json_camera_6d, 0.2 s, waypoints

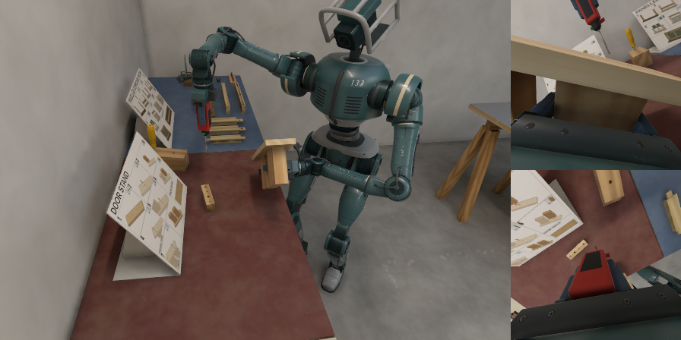R -180 -182 1153, -3 81 58, 19 -57 80, 42. L 32 0 1229, -99 7 -15, -14 12 98, 100. Base. Camera 822, 3 -82 -58
{"right": {"position": [-0.180, -0.182, 1.153], "rotation": [-0.981, -0.136, 0.136, 0.190, -0.565, 0.803], "gripper": 0.042}, "left": {"position": [0.032, 0.000, 1.229], "rotation": [-0.085, -0.990, 0.111, -0.138, 0.122, 0.983], "gripper": 0.100}, "base": [0.000, 0.000, 0.000]}

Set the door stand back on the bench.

{"right": {"position": [-0.228, -0.200, 1.185], "rotation": [-0.987, -0.117, 0.108, 0.156, -0.570, 0.807], "gripper": 0.032}, "left": {"position": [0.031, -0.004, 1.226], "rotation": [-0.115, -0.936, 0.333, -0.115, 0.345, 0.931], "gripper": 0.090}, "base": [0.000, 0.000, 0.000]}
